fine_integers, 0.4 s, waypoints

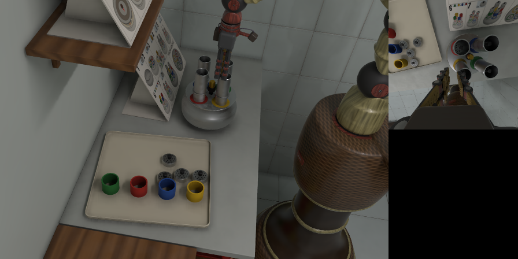R 525 -154 287, 0 -1 -100, -37 -93 1, 21. Camera 883 1023 1168, -17 -70 -69, -98 15 9
52534,-15432,28738,30791,-5897,75,2099

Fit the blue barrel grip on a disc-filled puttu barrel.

57668,-8111,25738,30891,-5907,55,6102
